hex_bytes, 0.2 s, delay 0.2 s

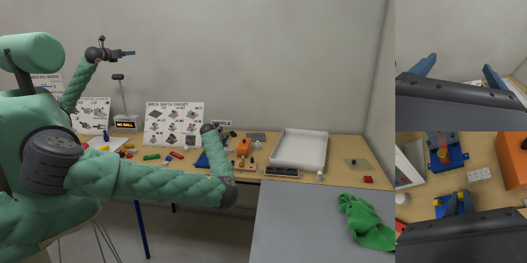R 48 701 1409, 19 75 63, 96 0 -29, 13. L -424 139 1581, 62 7 78, 78 2 -62, 110. Base. Camera 767, -3 39 92, 100 9 0

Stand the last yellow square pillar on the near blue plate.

7E17FF828800800800FFF800800800800800800000800800800
